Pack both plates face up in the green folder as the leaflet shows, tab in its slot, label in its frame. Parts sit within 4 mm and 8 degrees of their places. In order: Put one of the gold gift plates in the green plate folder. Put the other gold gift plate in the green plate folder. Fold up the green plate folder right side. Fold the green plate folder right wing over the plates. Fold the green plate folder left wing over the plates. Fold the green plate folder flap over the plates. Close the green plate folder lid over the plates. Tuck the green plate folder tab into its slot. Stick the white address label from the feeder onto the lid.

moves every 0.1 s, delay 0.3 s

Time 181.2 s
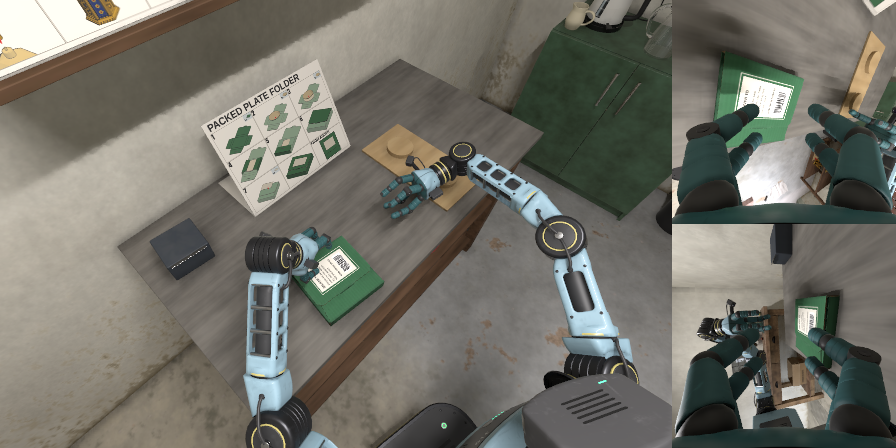C556 R533692397415527454521596516050t518467631i519533631m481533632r481467631e620671356 L486691359531583547546444569050t519533631i519467631m481467631r481533631e473684268

done
